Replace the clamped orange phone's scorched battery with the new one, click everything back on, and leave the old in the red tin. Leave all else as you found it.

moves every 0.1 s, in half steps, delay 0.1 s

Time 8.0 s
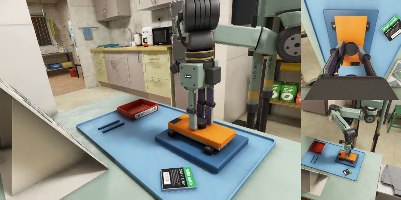C520 R527553357500600500425500434037e539499447

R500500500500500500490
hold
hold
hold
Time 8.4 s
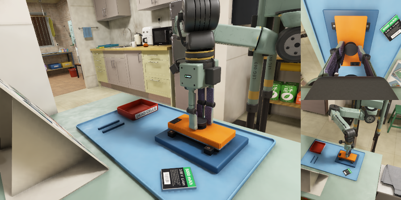C520 R527553357500600500425500434036e539499447

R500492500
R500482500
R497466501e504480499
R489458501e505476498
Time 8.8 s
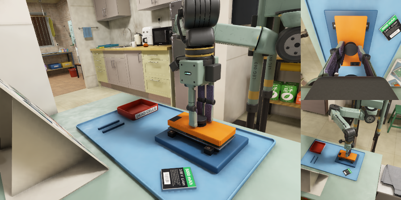C520 R526549357500600500425500434037e539497447

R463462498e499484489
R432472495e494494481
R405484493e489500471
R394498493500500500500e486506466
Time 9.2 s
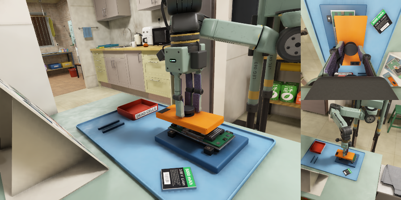C520 R513543356501600500425500434038e538495442

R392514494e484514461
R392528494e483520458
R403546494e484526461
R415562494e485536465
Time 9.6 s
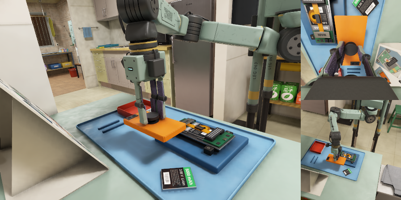C520 R493547355501600500425501434037e535497435

R444568496e490534480
R473564499
R491546501
R498526499
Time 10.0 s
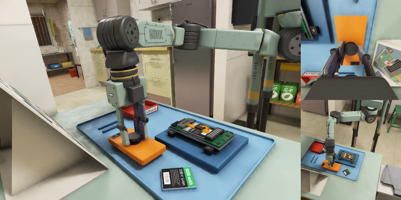C520 R483561355500600500425500434036e533505430

R500510500
R500508500
hold
hold
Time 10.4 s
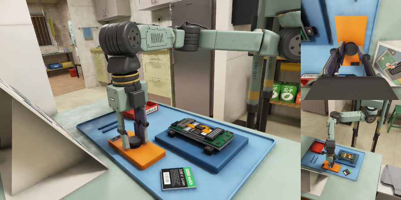C520 R483562354499600500425500434036e533506430

R500500500500500500500
hold
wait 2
R500500500500500500511
hold
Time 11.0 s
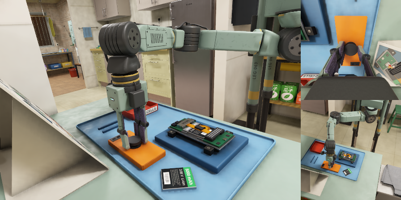C520 R483562354499600500425500434036e533506430

hold
hold
hold
R500492500
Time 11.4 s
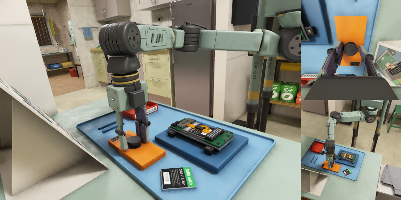C520 R483562354499600500425500434047e533506430

R504480501499500497521
R523460500
R548442495
R577442491e512462525
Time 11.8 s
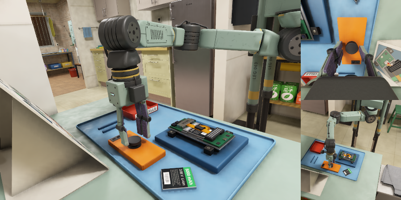C520 R487556354500600500425500434047e533502432

R598456487e514466528
R610472487e513478530
R615484487e510486525
R617494486e507488515
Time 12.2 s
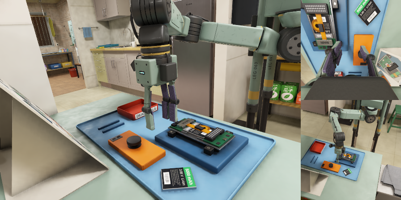C520 R508547352499600500425499434062e536497438

R615504485e505492510
R599516488e502498505
R577524491e499504502
R546526495
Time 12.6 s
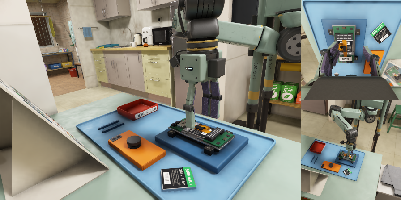C520 R530549350499600500425499434068e537496440

R518522498
R503514499
hold
hold
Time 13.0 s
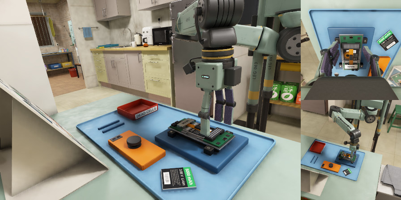C520 R534552349500600500425500434068e536497440

R501510498
R501518498
R500520500
R500514500
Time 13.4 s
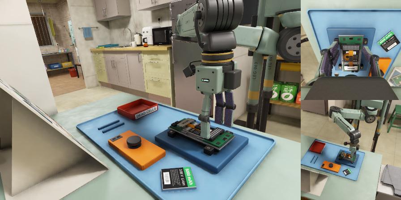C520 R534555349501600500425500434068e536499439

R500508500
hold
hold
R500500500500500500481
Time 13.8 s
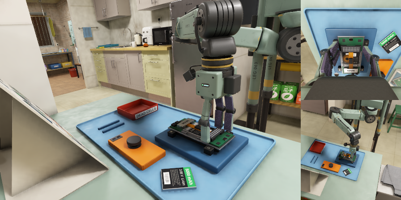C520 R534556349500600500425500434068e536500439

hold
hold
hold
hold
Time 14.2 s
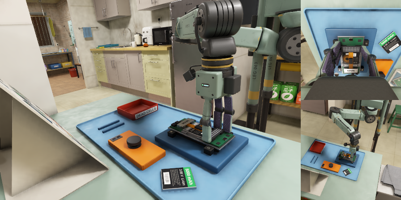C520 R534556349500600500425500434057e536500439

hold
hold
R500500500500500500490
hold
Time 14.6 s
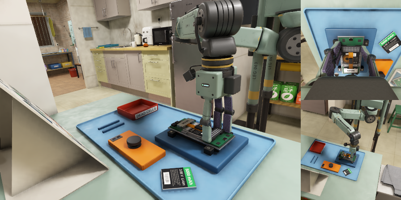C520 R534556349500600500425500434056e536499439

hold
hold
hold
R500492500
R499480502
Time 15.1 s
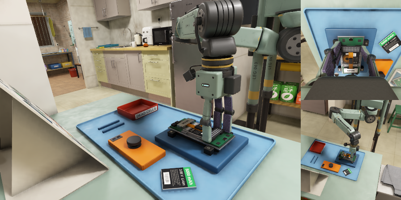C520 R534556349500600500425500434056e536499439

R499466504e506478502
R492458510
R472462533
R448472558
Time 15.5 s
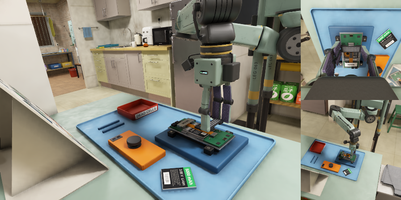C520 R531548352500600500425500434056e538496442

R433488576e523506561
R426500585e526510564
R424514586e525516557
R427528583e523522550
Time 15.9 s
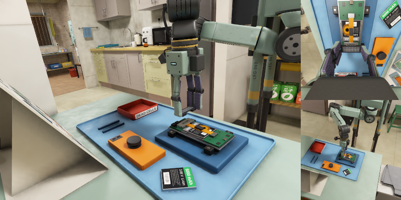C520 R516547369501600499425500434056e543498455

R433546578e520530545
R440560568e517534538
R459566545
R479566524
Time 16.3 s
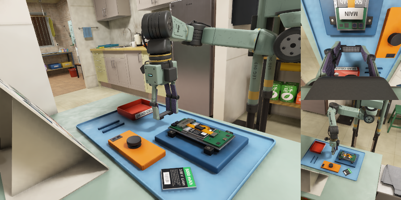C520 R504559384501600499425500434056e546506463

R493548508
R499528502
R501510498
hold
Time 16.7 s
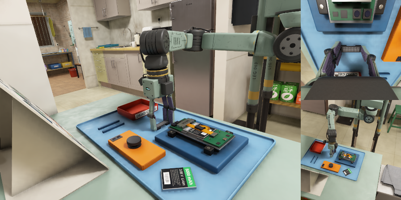C520 R503566385500600500425500434056e546510464

hold
R500500500
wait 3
R500500500500500500510
hold
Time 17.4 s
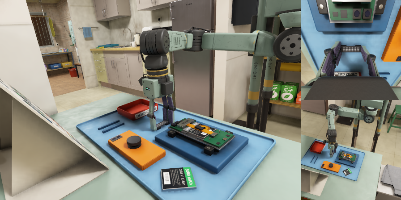C520 R503566385500600500425500434056e546510464

hold
hold
R501496498
R501484498
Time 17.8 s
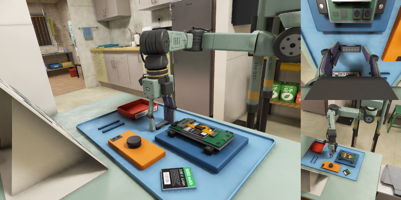C520 R503566385500600500425500434066e546510464

R506462494500500500496
R517436482
R532426462e493456478
R553436440e486456466
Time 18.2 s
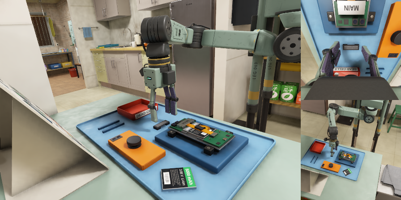C520 R505556382500600500425500434062e546506463

R563458427e482468460
R558490431e480486459
R545512450
R524522474
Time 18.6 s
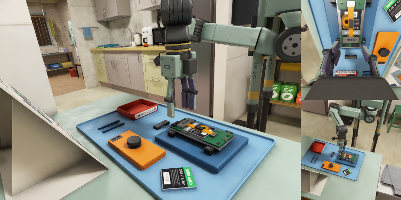C520 R519550367500600500425500434062e542499454

R507518492
hold
R500502500
hold
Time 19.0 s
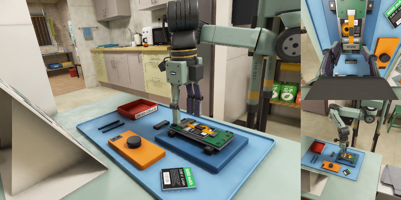C520 R520552366500600500425500434062e541501453

hold
R498508499
R498516499
R500518500
R500516500
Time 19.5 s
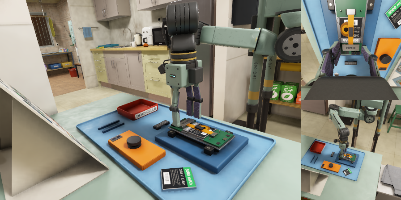C520 R519555366500600500425500434062e541502453

hold
hold
R500500500500500500481
hold
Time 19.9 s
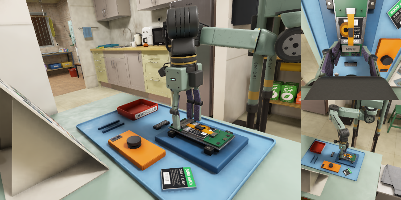C520 R519556366500600500425500434062e541503453

hold
hold
hold
hold
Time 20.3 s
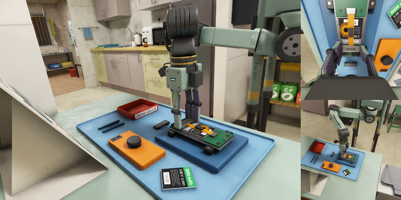C520 R519556366500600500425500434051e541503453

hold
R500500500500500500490
hold
hold
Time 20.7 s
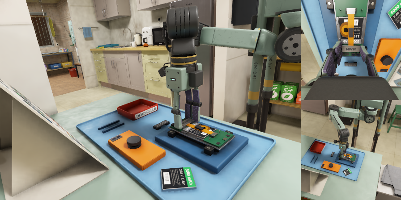C520 R519556366500600500425500434050e541503453

hold
hold
R500490500
R499480502
R496462505e506476502
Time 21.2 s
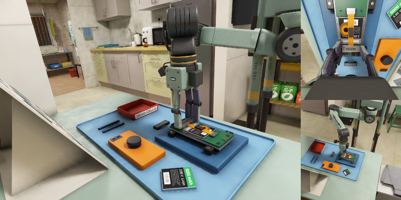C520 R519554366500600500425500434050e541502453

R489456513
R469462536
R444476563e520496534
R430498580e522508541
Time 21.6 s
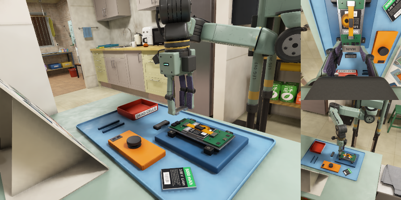C520 R514547371500600500425500434050e543499455

R426518585e520516539
R429544581e517530536
R440562570e512536527
R458572547e506540519
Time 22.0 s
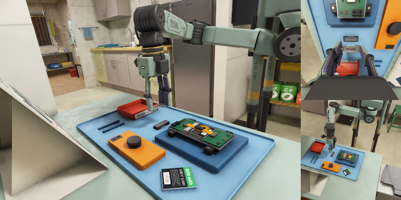C520 R498554390501600500425501434050e547505465

R479570524e501534509
R493552508
R499530502
R500512500
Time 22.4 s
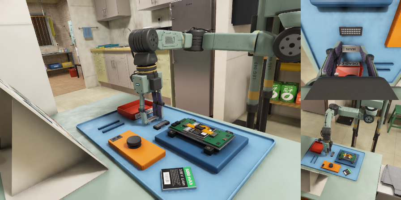C520 R495566393500600500425500434050e548511466

hold
hold
R501504498500500500510
hold
R500502500
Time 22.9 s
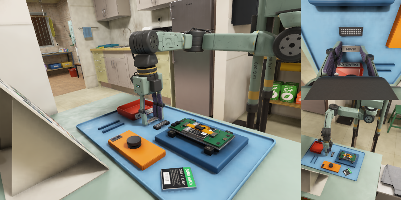C520 R495566393500600500425500434051e548511466

hold
R500492500
R501480498
R508460490500510500473
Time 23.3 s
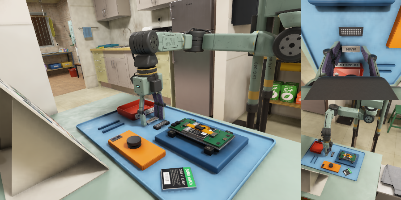C520 R495566393501600500425500434060e548511466

R518440479500528500500e499462491
R530436464500544500500e495454483
R540444450500558500500e493458478
R544460445500564500500e491464476
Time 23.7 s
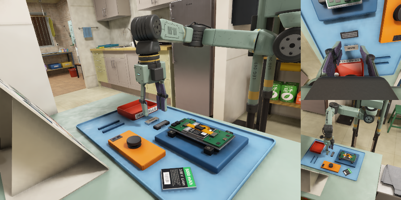C520 R498554389500600500414500449049e547504465

R544474445500566500500e491470476
R544480445500568500500e490472473
R544486445499568497500e491472471
R545492444498568499500e490474469
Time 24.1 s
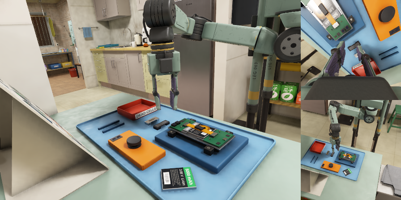C520 R508548378500600500400500495033e545497459

R544496445500566500500e490476469
R544500445500566500500e491472465
R544506447500566500500e492472463
R540514450498562499500e491480465
